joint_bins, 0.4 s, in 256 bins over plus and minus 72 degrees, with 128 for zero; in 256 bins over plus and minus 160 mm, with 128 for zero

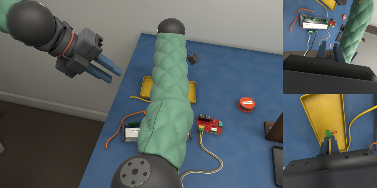R joints 100 -18 -106 44 -70 84 -86, 855 380 48, 0 0 -100, -56 -83 0, 8. L joints 141 69 -116 136 84 -61 -41, 624 263 280, 66 -26 -71, 66 -26 71, 24. Torso joints 474. Camera 496 -177 728, 28 59 -75, 91 -42 1

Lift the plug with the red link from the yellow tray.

132 129 124 133 129 130 153 0 128 128 128 128 128 128 128 55 128
